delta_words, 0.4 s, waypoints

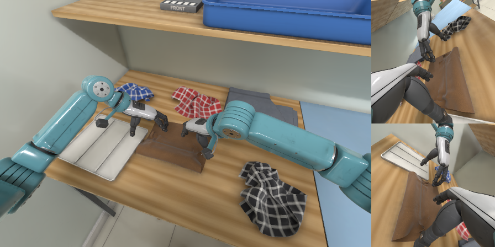R 33 468 317, -1 100 -1, -64 0 77, 96, tips 15 -13 123, 21 106 124, 4 106 125. L -131 468 375, -1 100 0, -97 -1 -24, 96, tips 15 12 123, 21 -105 124, 4 -106 125. Base. Head 9 49. Camera 1322, 0 75 66, 100 0 0

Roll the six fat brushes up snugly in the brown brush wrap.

R left 10 up 1 near 3 tipnear 1 cw 10t500500500i500500500m500499500 L right 2 up 1 near 7 tipnear 1 ccw 10t500500500i500499500m500500500 B500500500
